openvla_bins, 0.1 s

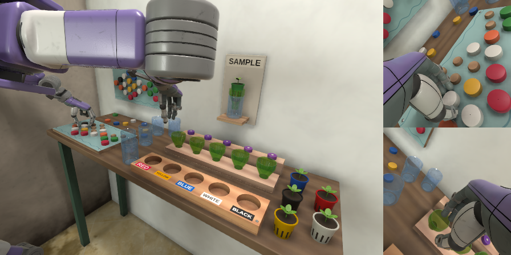R -82 -36 697, -3 93 36, 32 -33 89, 32, tips 15 23 124, 23 71 126, 6 70 125, -10 40 66. L -526 -17 962, -4 93 36, -90 12 -42, 30, tips 15 -26 125, 24 -70 125, 6 -70 125, -10 -43 56. Base. Camera 1189, 4 -93 -36

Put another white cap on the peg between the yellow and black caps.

128 128 128 128 128 128 86 128 128 128 128 128 128 128 128 128 128 128 128 133 125 129 128 128 128 83 128 128 128 128 128 128 128 128 128 128 128 128 128 128 128
